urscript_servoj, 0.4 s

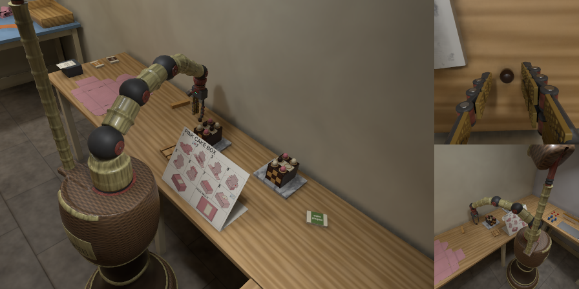R joints -9 61 17 45 0 57 23, 817 129 68, -1 0 -100, 23 97 0, 43. Torso joints 312. Base. Camera -530 -789 1222, 66 38 -65, 54 -84 7
servoj([-0.1604, 1.0615, 0.2950, 0.7855, 0.0022, 0.9991, 0.3964])
rq_move(173)
set_torso([0.312])
set_base([0.000, 0.000, 0.0000])

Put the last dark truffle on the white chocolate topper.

servoj([-0.1550, 1.1627, 0.2694, 0.7096, 0.0018, 0.9947, 0.3915])
set_base([0.000, 0.000, -0.0002])
